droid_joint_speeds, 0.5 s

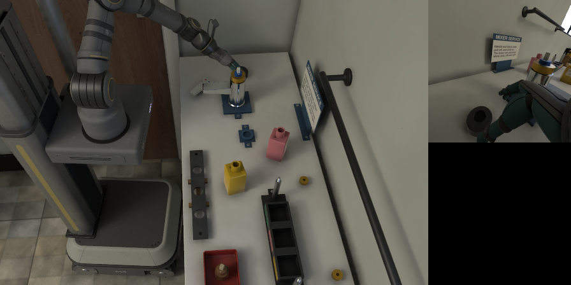R joints -90 48 -44 103 -35 28 156, 461 317 65, 46 36 -81, 60 -80 -1, 78, tips 13 -6 105, 18 85 106, 3 85 105. Torso joints 487. Base. Camera 428 -743 1007, -2 60 -80, 100 4 0

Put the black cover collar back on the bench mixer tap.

[-0.07, 0.07, -0.08, 0.02, 0.10, -0.06, -0.05, 0.03, 0.000, 0.000, 0.000, 0.000, 0.000, 0.000, 0.000, 0.000, 0.000, 0.000, 0.000, 0.000, 0.000]
